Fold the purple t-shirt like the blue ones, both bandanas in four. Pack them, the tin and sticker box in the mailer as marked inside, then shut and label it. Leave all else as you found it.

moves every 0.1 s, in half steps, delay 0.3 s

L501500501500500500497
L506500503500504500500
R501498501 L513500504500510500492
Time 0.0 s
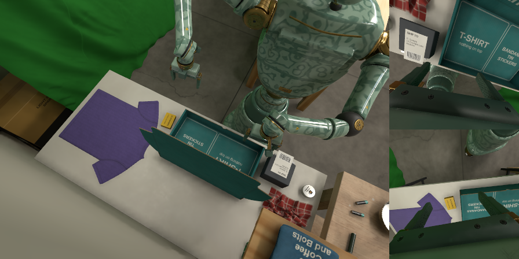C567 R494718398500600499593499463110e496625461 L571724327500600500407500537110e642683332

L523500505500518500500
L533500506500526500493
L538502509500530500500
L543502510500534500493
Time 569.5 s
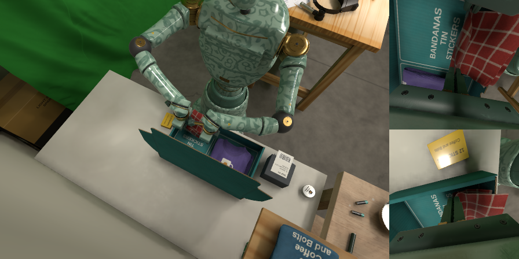C567 R491758358505600498547500588003e447683415 L518758344496600502547500588003e593709346

R490526482 L490528482
R490524482 L492526482
R490522482 L492522482
R491516486 L493518485
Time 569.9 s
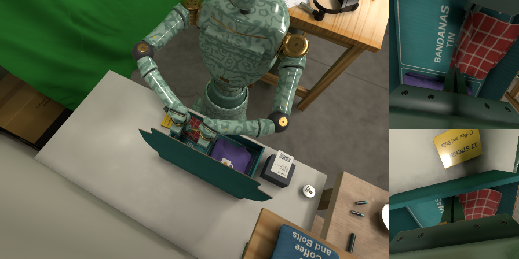C567 R489764354505600498547500588003e450688414 L515764340495600502547500588003e590712348

R494510492 L496512490
hold
hold
hold
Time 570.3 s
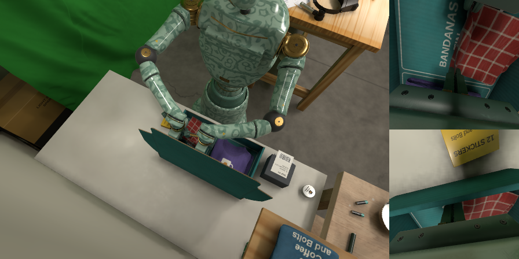C567 R487768350505600497547500588003e451691413 L513769336495600502547500588004e588714349

hold
R497500497 L500502497
R496500493501500501500 L498502493
R496500493 L498500490
R496500493499500501505 L498500490501500499505
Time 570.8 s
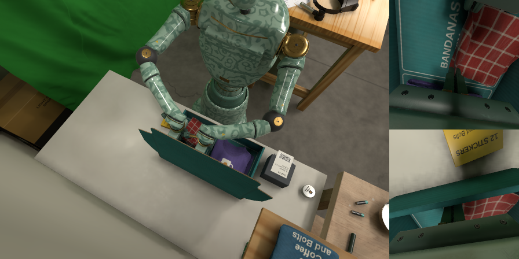C567 R487769350505600497548500588003e452691412 L513769336495600502547500588004e587714349

R497500494 L498500493
R498500496500500500508 L497500497499500499509
R500498497 L499498499
R500498497500500500507 L499498499499500501507
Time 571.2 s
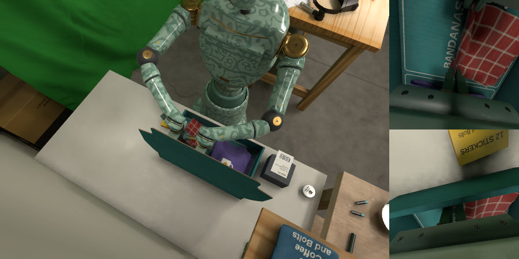C567 R486769348504600497548500588007e453692412 L513770333496600503547499588007e586714349

R498498496 L498498496
R498498496 L498498496
R496496493 L496496493
R494494489500500500504 L493494490500500500504
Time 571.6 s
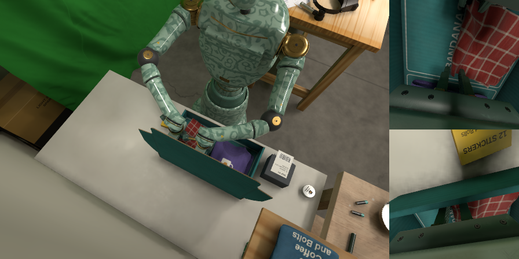C567 R485769347505600497548500588022e454692411 L512770333496600502547500588022e585714349

R491492483 L491490483
R488486480 L490486479
R491478483 L490478482
R494472489 L494472489500500500500
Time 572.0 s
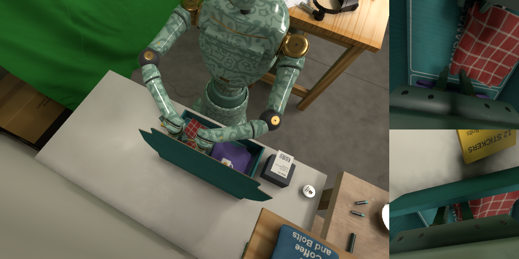C567 R484768344505600498548500588026e455692410 L511769330496600502547500588026e583713350

R496468493 L498468493
R496464496500500500503 L498464496500500500503
R499466501 L501464499
R500466506e493472502 L503466503
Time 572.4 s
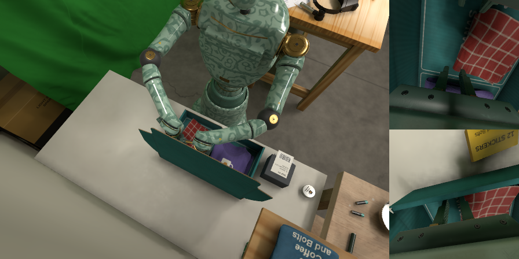C567 R482763341505600498547500588026e456691409 L509764327496600502547500588026e581710349

R503466508 L506468508
R506468511 L507466510
R507470515 L509466514
R506468517 L510468515
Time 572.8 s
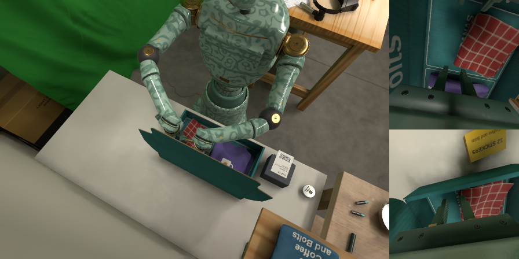C567 R482756342505600498547500588029e455686409 L509757327496600502547500588029e581706348

R506468517 L510468515
R509468517 L510468515
R508470518 L512470517
R508470518 L512470517
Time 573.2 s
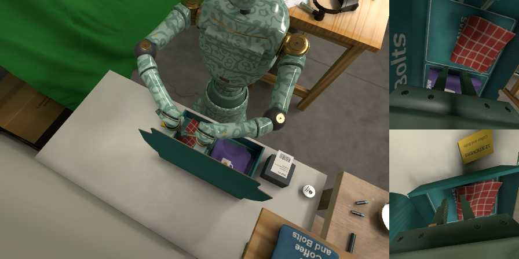C567 R484748345505600497547500588029e452680412 L512749330496600502547500588029e585702345

R508472518 L510470515
R506472517 L510472515
R506472520 L513472515
R505472521 L515472517
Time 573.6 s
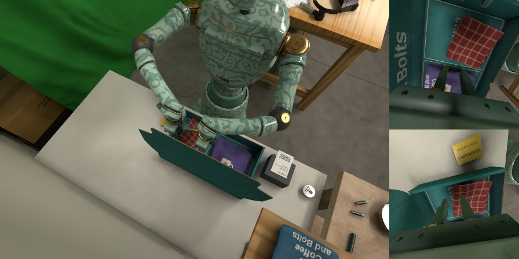C567 R485743349505600497547500588029e450677414 L514743333496600502547500588029e587699344

R505472521 L515470517
R506472522 L515472517
R505474524 L517474517
R505474524 L519476518
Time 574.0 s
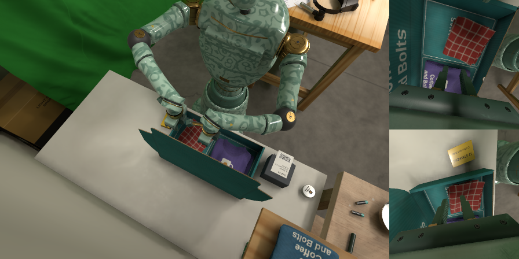C567 R486737353505600498547500588029e447672416 L517737336496600502547500588029e590695342

R505476524 L517476517
R503478523 L516476515
R503482517 L513482512
R503488511 L509488508
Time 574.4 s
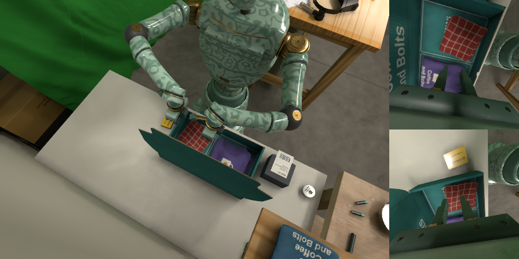C567 R487731358505600498547500588029e445668419 L520731340496600502547500588029e594691341

R502494507 L504494504
hold
hold
hold
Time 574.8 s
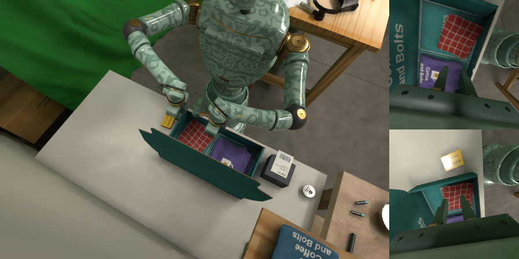C567 R488728361505600498547500588029e444665422 L523728342496600502547500588029e597688340

R506508500 L507498501
R511518500500500503497 L516498498
R520530500 L524496492499500499500
R525540497501500501500 L531494491e524502498
R525546497501500501500 L537492491499500499500
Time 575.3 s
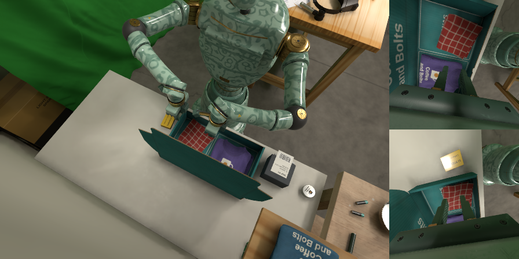C567 R488729361505600498547500588029e444665421 L523728342496600502547500588029e597688340

R524548498500500503497 L541492492498500496500
R521550498500500503500 L541490495
R518552498500500503497 L539490493
R516552498500500503500e517522483 L541490492497500497500
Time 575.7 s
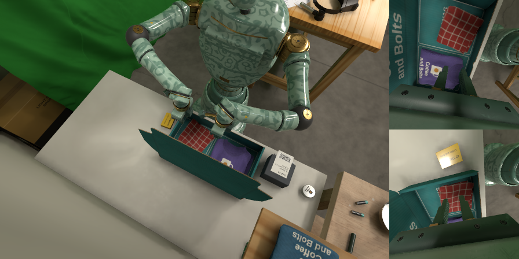C567 R493739360503600499547500588023e448671416 L531727340497600501547500588029e605687340

R513552498502500504500 L542488493497500497506
R508552497 L542486496
R507554498 L542486499501500499505
R504550498 L542486499
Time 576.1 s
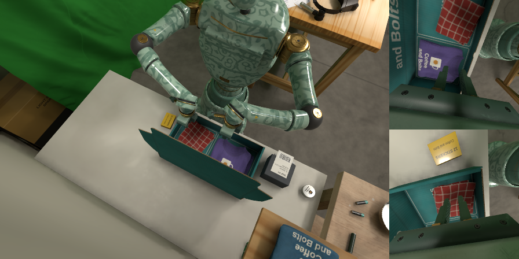C567 R497749360500600500547500588020e450675413 L539725338499600500547500588029e611686339

R506548500 L540486502
R503538500 L531488502
R501526501 L521492501
L510496501
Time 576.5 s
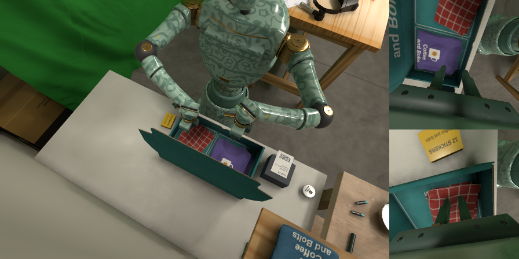C567 R498762359499600500547500588020e454685410 L549722338499600500547500588039e622683341

R500502500
L501498501
hold
hold
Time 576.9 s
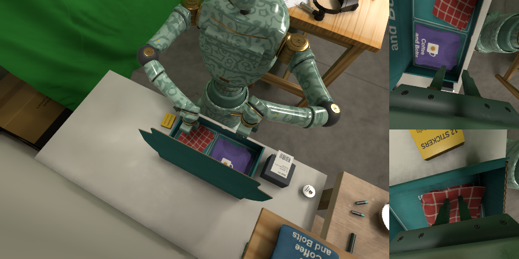C567 R499767359499600500547500588020e454687410 L553721338500600500547500588039e624682341

hold
R500500503
R499504501
R500508500
R501508501
R501508501
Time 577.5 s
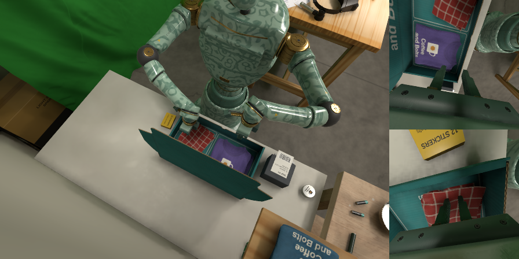C567 R499767359499600500547500588020e454687410 L553720338500600500547500588039e624682341

R501508501
R500508500
R500508500
R501506501
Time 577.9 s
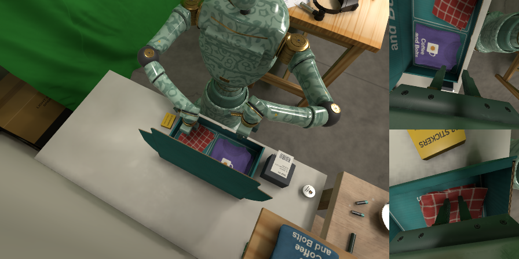C567 R499770359499600500548500588020e454689410 L553720338500600500547500588039e624682341

hold
R500500500
hold
R501500501
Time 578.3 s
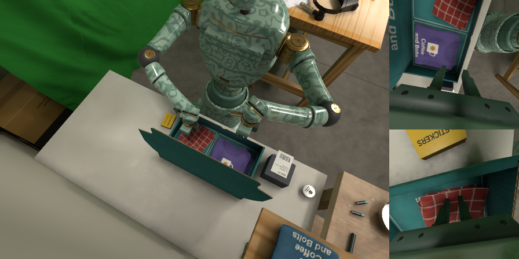C567 R499771359499600500548500588020e455689410 L553720338500600500547500588039e624682341

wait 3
R499500499
R496500493
R494500492501500499500
R493500493
R493500493
R493500493
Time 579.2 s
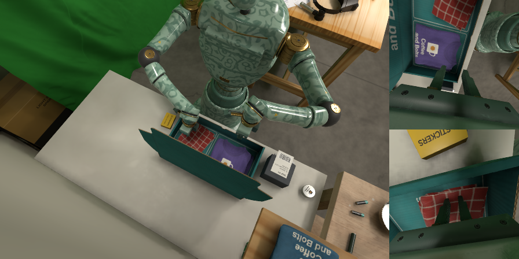C567 R498771358499600500547500588020e455690410 L553720338500600500547500588039e624682341

R497500497499500499500
hold
R500500500
hold
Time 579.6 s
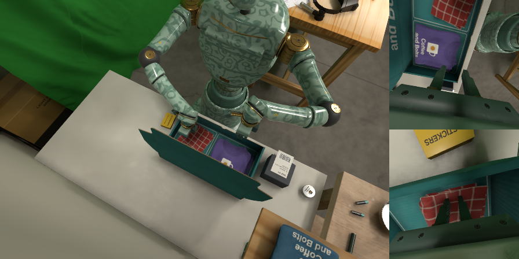C567 R497771356500600501548499588020e455690410 L553720338500600500547500588039e624682341

R500498500
R500490500
R500478500500500500504
R500460500
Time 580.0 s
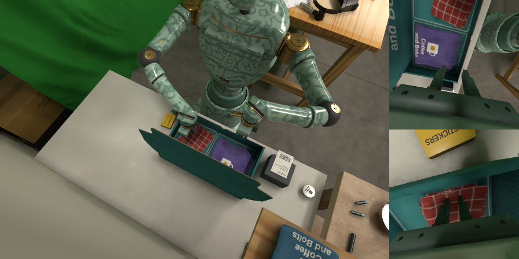C567 R497771356501600500547500588020e455690410 L553720338500600500547500588039e624682341

R500448500500500503500
R500442500
R501440501500500500505
R500440503
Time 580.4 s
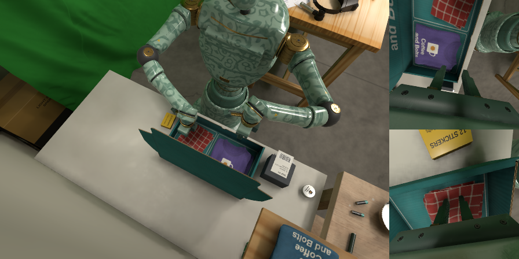C567 R497764356500600500547500588024e454687410 L553720338500600500547500588039e624682341

R502440507
R500440508
R502440510500500500505
R500440511
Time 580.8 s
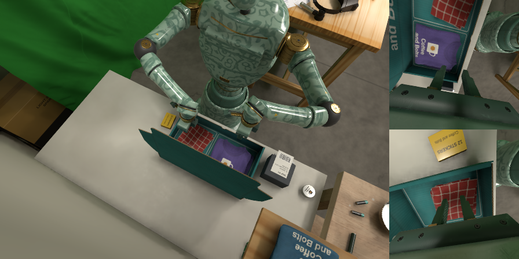C567 R497751356500600500547500588029e453679411 L553720338500600500547500588039e624682341

R500440514501500501503
R500440517
R502440518501500499500
R500444520
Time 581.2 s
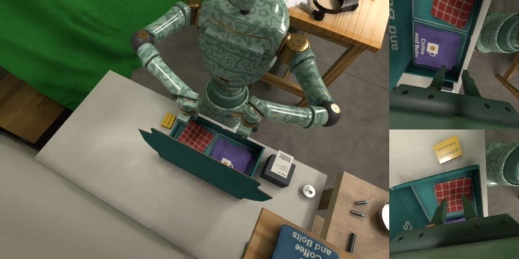C567 R497738359500600500547501588037e451670413 L553720338500600500547500588039e624682341

R500450520500500500503
R502460516
R502472510
R500486506
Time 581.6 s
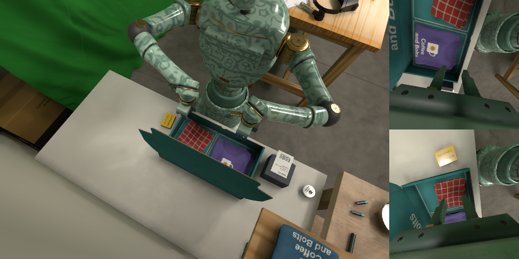C567 R497724363500600500547500588040e449660418 L553720338500600500547500588039e624682341

R500494503
hold
hold
R502500504500494500500 L501500501500506500504
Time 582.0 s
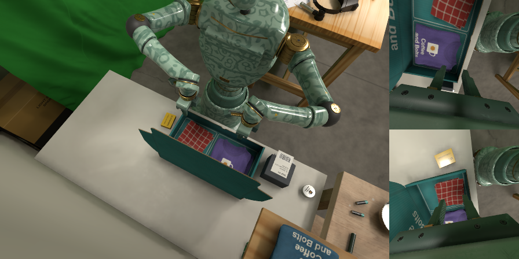C567 R497720365500600500547500588040e449658419 L553720338500600500547500588039e624682341

R503500508500490500500 L502500504497514500508
R505498513500484500500 L500502506496522499500
R506496514500478500500 L503504506496528499506
R506498517500474500500 L502504507496532499500
R508498518500472500500 L503506508496534499505
